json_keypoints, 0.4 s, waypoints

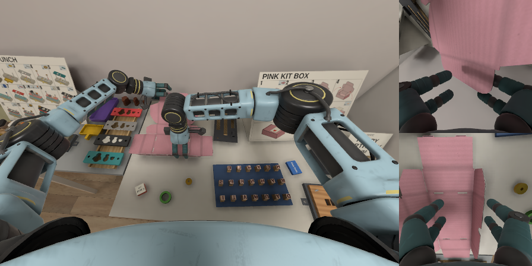R 400 71 62, 0 0 -100, -100 3 0, 75, tips 18 -46 132, 19 45 131, -19 45 132, -19 -46 132. L 656 149 115, 35 -75 -56, 49 66 -58, 41, tips 19 29 113, 19 -28 113, -19 -28 112, -19 28 113. Base. Head 0 56. Camera 126 2 566, 56 0 -83, 0 -100 0
{"right": {"points": [399.0, 70.7, 182.0, 447.0, 69.5, 62.2, 352.3, 72.7, 61.8], "thumb": [18.5, -45.8, 131.5], "index": [18.6, 45.1, 131.2], "middle": [-18.6, 44.6, 131.6], "ring": [-18.6, -46.5, 131.6]}, "left": {"points": [613.5, 238.9, 182.4, 670.4, 168.5, 97.9, 640.7, 128.8, 132.8], "thumb": [18.6, 28.8, 113.0], "index": [18.6, -28.0, 112.6], "middle": [-18.6, -28.0, 112.3], "ring": [-18.6, 28.1, 112.6]}, "base": [0.0, 0.0, 0.000], "head": [-0.001, 0.976]}

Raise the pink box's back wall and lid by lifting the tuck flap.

{"right": {"points": [431.8, -15.4, 170.2, 478.3, -17.2, 50.3, 385.4, -13.6, 50.2], "thumb": [18.7, -44.9, 131.4], "index": [18.6, 45.0, 131.3], "middle": [-18.6, 44.9, 131.6], "ring": [-18.6, -44.9, 131.1]}, "left": {"points": [613.5, 238.3, 181.5, 670.2, 167.9, 97.1, 640.8, 128.4, 131.7], "thumb": [18.6, 29.3, 112.5], "index": [18.6, -28.2, 112.7], "middle": [-18.6, -27.7, 111.9], "ring": [-18.6, 28.3, 112.7]}, "base": [0.2, -0.3, 0.000], "head": [-0.001, 0.974]}
